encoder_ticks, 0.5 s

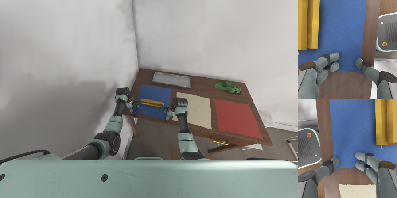R joints 6 -8 91 4 -89 14, 481 -137 822, 13 22 -97, 97 -24 8, 34, tips 0 -26 146, 12 25 147, -12 25 147. L joints 22 -9 69 6 -89 -9, 538 113 822, 2 -24 -97, -98 20 -7, 34, tips 0 26 146, 12 -25 147, -12 -25 147. Torso joints 807. Base. Head 0 55. Camera 126 0 1558, 57 0 -82, 0 -100 0
2112,1954,3081,2097,1039,2203,34,0,-26,146,12,25,147,-12,25,147,2295,1950,2836,2112,1036,1947,34,0,26,146,12,-25,147,-12,-25,147,807,0,0,2048,2049,2673

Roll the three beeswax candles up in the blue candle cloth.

2115,1955,3068,2098,1048,2202,34,0,-26,146,12,25,147,-12,25,147,2297,1949,2822,2111,1048,1947,34,0,26,146,12,-25,147,-12,-25,147,807,0,0,2048,2049,2673
